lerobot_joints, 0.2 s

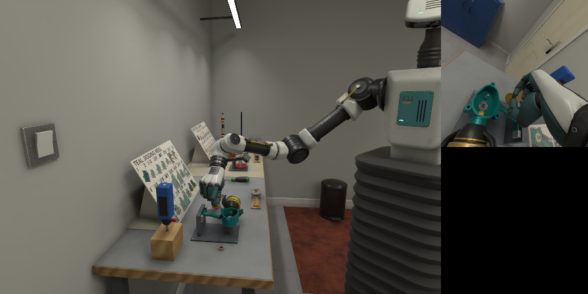R joints 30 35 74 67 -71 -47, 573 -395 913, 17 13 -98, 78 58 21, 1, tips 18 35 106, 19 56 109, 7 45 63, -10 43 56, -22 42 51. Torso joints 390. Base. Camera 1040 279 1300, -58 -79 -21, -80 60 -2
{"j1.pos": 30.2, "j2.pos": 35.3, "j3.pos": 73.8, "j4.pos": 66.9, "j5.pos": -70.9, "j6.pos": -47.5, "grip.pos": 1, "thumb_x.pos": 17.7, "thumb_y.pos": 35.0, "thumb_z.pos": 106.4, "index_x.pos": 18.7, "index_y.pos": 56.1, "index_z.pos": 108.5, "middle_x.pos": 6.7, "middle_y.pos": 45.4, "middle_z.pos": 63.4, "ring_x.pos": -10.4, "ring_y.pos": 43.1, "ring_z.pos": 56.4, "little_x.pos": -21.9, "little_y.pos": 41.8, "little_z.pos": 51.5, "t1.pos": 389.7, "forward.pos": 0.0, "left.pos": 0.0, "turn_left.pos": 0.0}

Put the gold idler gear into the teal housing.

{"j1.pos": 28.2, "j2.pos": 35.7, "j3.pos": 76.0, "j4.pos": 72.6, "j5.pos": -73.1, "j6.pos": -52.8, "grip.pos": 0, "thumb_x.pos": 18.3, "thumb_y.pos": 39.3, "thumb_z.pos": 104.1, "index_x.pos": 19.5, "index_y.pos": 51.9, "index_z.pos": 106.2, "middle_x.pos": 6.7, "middle_y.pos": 45.0, "middle_z.pos": 63.7, "ring_x.pos": -10.7, "ring_y.pos": 43.4, "ring_z.pos": 56.0, "little_x.pos": -21.4, "little_y.pos": 41.6, "little_z.pos": 52.1, "t1.pos": 389.7, "forward.pos": 0.0, "left.pos": 0.0, "turn_left.pos": 0.0}
